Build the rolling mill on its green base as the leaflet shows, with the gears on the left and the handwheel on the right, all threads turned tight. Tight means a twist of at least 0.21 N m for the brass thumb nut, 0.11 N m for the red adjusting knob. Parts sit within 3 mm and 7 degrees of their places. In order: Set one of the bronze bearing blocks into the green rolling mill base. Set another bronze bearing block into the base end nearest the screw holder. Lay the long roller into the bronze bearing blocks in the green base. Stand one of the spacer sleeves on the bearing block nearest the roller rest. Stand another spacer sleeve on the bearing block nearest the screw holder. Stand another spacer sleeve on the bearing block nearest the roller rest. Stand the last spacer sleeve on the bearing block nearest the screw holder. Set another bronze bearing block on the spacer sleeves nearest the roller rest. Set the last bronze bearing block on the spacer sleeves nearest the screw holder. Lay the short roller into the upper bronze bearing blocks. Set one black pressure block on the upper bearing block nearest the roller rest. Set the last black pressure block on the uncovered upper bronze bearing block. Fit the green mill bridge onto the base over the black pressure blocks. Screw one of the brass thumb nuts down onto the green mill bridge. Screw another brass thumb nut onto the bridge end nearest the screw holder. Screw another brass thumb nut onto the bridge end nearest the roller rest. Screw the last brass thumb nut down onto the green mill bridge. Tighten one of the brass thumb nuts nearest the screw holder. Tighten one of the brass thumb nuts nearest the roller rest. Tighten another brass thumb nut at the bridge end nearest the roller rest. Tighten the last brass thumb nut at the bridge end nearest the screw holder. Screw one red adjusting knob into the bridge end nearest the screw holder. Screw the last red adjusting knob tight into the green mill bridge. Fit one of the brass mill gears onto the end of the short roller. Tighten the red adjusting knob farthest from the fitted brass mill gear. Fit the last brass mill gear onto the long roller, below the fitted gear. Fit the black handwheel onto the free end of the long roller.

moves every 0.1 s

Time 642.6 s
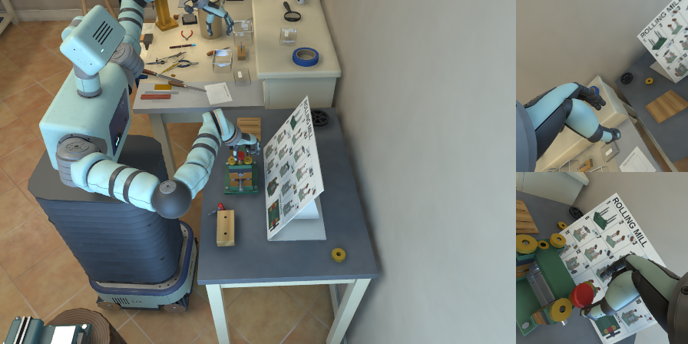C549 R491730470500600499594500535042t514500604i513572605m506537562e448683390 L465682577500600500401500486048t513491604i517431606m504430605e384666613

R495498504t506505500
R496499505t504506500
R497499505t503508500
R498498505t501509500
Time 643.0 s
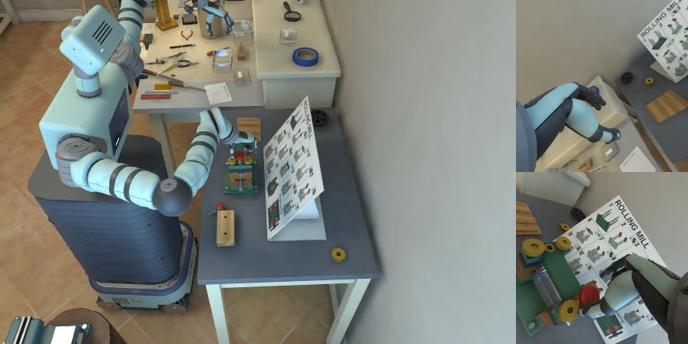C549 R489730472500600500594500535042t517500604i513572605m506537562e448683391 L465682577500600500401500486048t513491604i517431606m504430605e384666613

R499498505t500509500
R500498505t499510500
R500498505t498510500
R501498504t498510500
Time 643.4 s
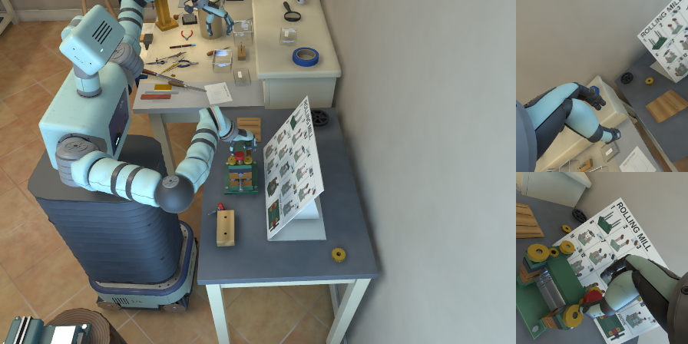C549 R488730474500600500594500535040t517502604i513572605m506537562e449682393 L465682578500600500401500486048t513491604i517431606m504430605e384666613

R503498504t497510500
R503498504t496510500
R504498503t495509500
R505498501t494508500
